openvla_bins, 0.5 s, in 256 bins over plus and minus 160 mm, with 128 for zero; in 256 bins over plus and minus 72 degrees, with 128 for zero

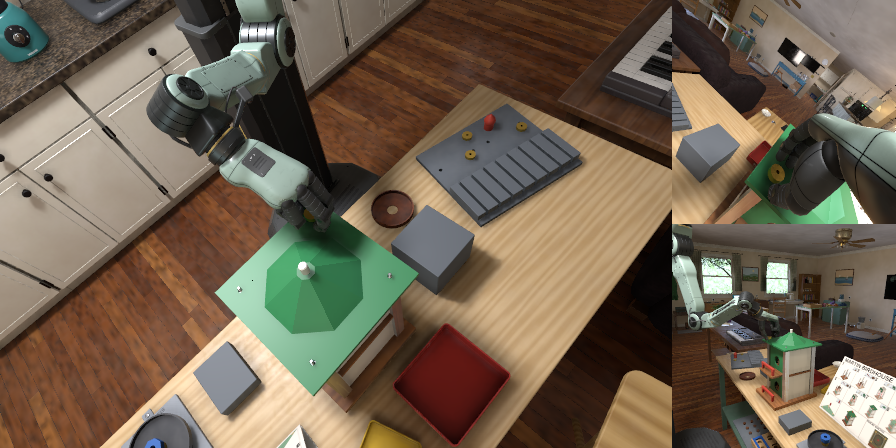R -47 -18 694, 33 57 75, 77 29 -56, 36, tips 19 28 149, 31 83 150, 8 84 150, -13 49 74. Base. Camera 915, -18 -50 -85

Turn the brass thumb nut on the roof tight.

128 129 125 121 119 103 81 128 128 128 128 128 128 128 128 128 128 128 130 128 128 128
